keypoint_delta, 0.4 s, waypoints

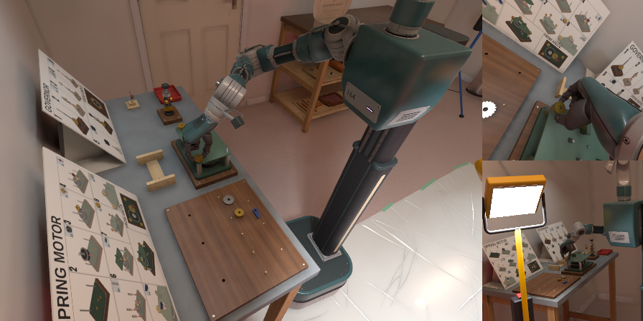R -95 574 602, -1 100 0, -91 -1 -41, 11, tips 13 28 125, 17 64 125, 7 44 69, -10 41 62, -22 41 56. Base. Camera 671, 5 70 72, 100 -7 0

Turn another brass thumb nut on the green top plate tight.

R500500499508500504494500497t502495500i499505500m500500500r500500500l500500500 B500500500
